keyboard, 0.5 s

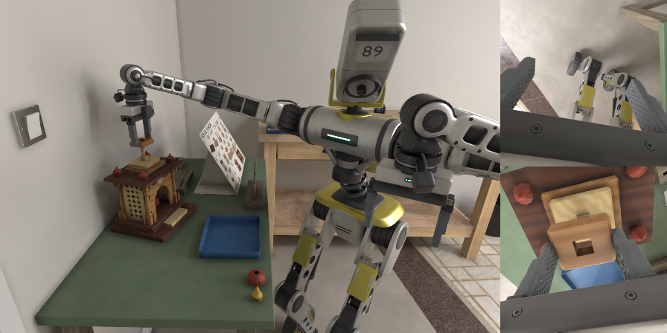R -360 323 999, 0 100 0, 30 0 95, 61. L 273 326 482, 0 100 0, -84 0 54, 102. Base. Camera 633, 0 39 92, 100 0 0

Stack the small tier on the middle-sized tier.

R> f30 w1 x10
